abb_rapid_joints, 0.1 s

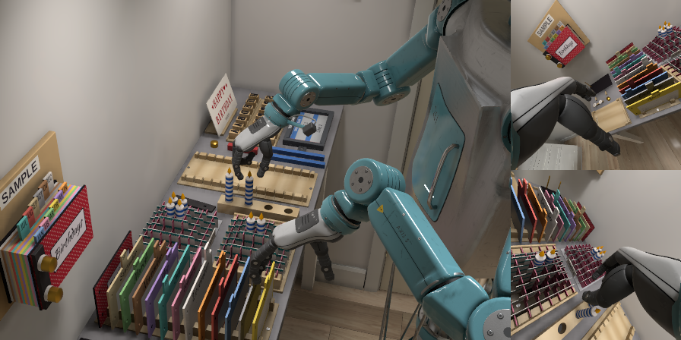R joints 19 35 -30 113 26 -71 24, 459 -202 159, 1 2 -100, 97 26 2, 18, tips 15 24 124, 15 69 126, 6 43 74. L joints 40 59 -48 139 35 -88 64, 390 230 267, 0 0 -100, -100 0 0, 96, tips 15 12 123, 21 -106 124, 4 -106 125. Torso joints 437. Base. Camera 480 1007 1016, -2 -82 -57, -100 0 3
T_ROB_R: MoveAbsJ [19.5,35.1,-29.9,112.6,25.8,-71.1,24.1], vmax, fine, tool0;
T_ROB_R: g_MoveTo 17.6;
T_ROB_R: Set_thumb [15.2,23.8,124.4];
T_ROB_R: Set_index [15.5,69.4,125.7];
T_ROB_R: Set_middle [6.5,43.4,74.1];
T_ROB_L: MoveAbsJ [39.9,58.7,-48.2,138.7,35.0,-88.4,63.9], vmax, fine, tool0;
T_ROB_L: g_MoveTo 96.0;
T_ROB_L: Set_thumb [15.2,12.0,123.1];
T_ROB_L: Set_index [21.2,-105.7,124.2];
T_ROB_L: Set_middle [4.1,-106.2,125.3];
Set_torso [436.8];
Set_base [0.0,0.0,0.0];

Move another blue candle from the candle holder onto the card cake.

T_ROB_R: MoveAbsJ [17.4,34.5,-27.4,113.6,20.3,-74.7,31.3], vmax, fine, tool0;
T_ROB_R: Set_thumb [15.8,24.2,124.3];
T_ROB_R: Set_index [15.4,69.6,125.7];
T_ROB_R: Set_middle [6.5,43.4,73.6];
